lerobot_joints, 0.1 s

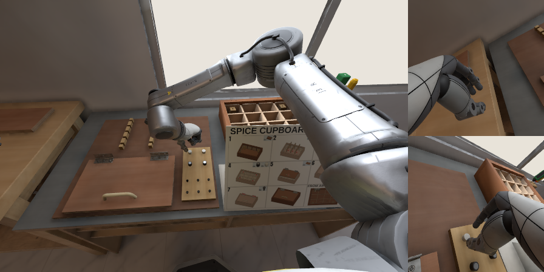R joints 95 30 -98 96 -109 93 -41, 567 -56 76, 0 0 -100, 61 -80 0, 12, tips 15 30 134, 17 71 135, 7 47 80, -11 44 71. L joints 11 79 3 117 66 -77 34, 567 531 222, 0 0 -100, -100 -8 0, 24, tips 15 -30 134, 26 -70 135, 6 -70 136, -11 -44 71. Torso joints 685. Base. Head -13 46. Camera 134 -16 584, 67 -16 -72, -23 -97 0
{"right_j1.pos": 95.1, "right_j2.pos": 29.8, "right_j3.pos": -97.8, "right_j4.pos": 95.6, "right_j5.pos": -108.6, "right_j6.pos": 93.3, "right_j7.pos": -40.7, "right_grip.pos": 12, "right_thumb_x.pos": 15.2, "right_thumb_y.pos": 30.4, "right_thumb_z.pos": 134.4, "right_index_x.pos": 16.7, "right_index_y.pos": 70.7, "right_index_z.pos": 135.4, "right_middle_x.pos": 6.8, "right_middle_y.pos": 46.9, "right_middle_z.pos": 80.4, "right_ring_x.pos": -11.0, "right_ring_y.pos": 43.7, "right_ring_z.pos": 71.0, "left_j1.pos": 11.3, "left_j2.pos": 78.9, "left_j3.pos": 3.2, "left_j4.pos": 116.8, "left_j5.pos": 65.5, "left_j6.pos": -76.6, "left_j7.pos": 34.4, "left_grip.pos": 23, "left_thumb_x.pos": 15.2, "left_thumb_y.pos": -29.9, "left_thumb_z.pos": 133.8, "left_index_x.pos": 26.1, "left_index_y.pos": -70.4, "left_index_z.pos": 135.5, "left_middle_x.pos": 6.5, "left_middle_y.pos": -70.3, "left_middle_z.pos": 135.6, "left_ring_x.pos": -10.6, "left_ring_y.pos": -43.7, "left_ring_z.pos": 71.2, "t1.pos": 684.7, "forward.pos": 0.0, "left.pos": 0.0, "turn_left.pos": 0.0, "pan.pos": -13.1, "tilt.pos": 46.0}

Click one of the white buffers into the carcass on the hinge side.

{"right_j1.pos": 94.5, "right_j2.pos": 29.4, "right_j3.pos": -98.1, "right_j4.pos": 95.2, "right_j5.pos": -109.2, "right_j6.pos": 92.9, "right_j7.pos": -40.4, "right_grip.pos": 12, "right_thumb_x.pos": 15.3, "right_thumb_y.pos": 30.2, "right_thumb_z.pos": 134.5, "right_index_x.pos": 16.5, "right_index_y.pos": 71.2, "right_index_z.pos": 135.4, "right_middle_x.pos": 6.8, "right_middle_y.pos": 46.8, "right_middle_z.pos": 80.4, "right_ring_x.pos": -11.0, "right_ring_y.pos": 43.8, "right_ring_z.pos": 71.0, "left_j1.pos": 11.4, "left_j2.pos": 78.9, "left_j3.pos": 3.1, "left_j4.pos": 116.8, "left_j5.pos": 65.5, "left_j6.pos": -76.7, "left_j7.pos": 34.4, "left_grip.pos": 23, "left_thumb_x.pos": 14.9, "left_thumb_y.pos": -30.1, "left_thumb_z.pos": 133.8, "left_index_x.pos": 26.1, "left_index_y.pos": -70.4, "left_index_z.pos": 135.5, "left_middle_x.pos": 6.4, "left_middle_y.pos": -70.3, "left_middle_z.pos": 135.6, "left_ring_x.pos": -10.6, "left_ring_y.pos": -43.7, "left_ring_z.pos": 71.3, "t1.pos": 684.6, "forward.pos": 0.0, "left.pos": 0.0, "turn_left.pos": 0.0, "pan.pos": -13.0, "tilt.pos": 46.0}
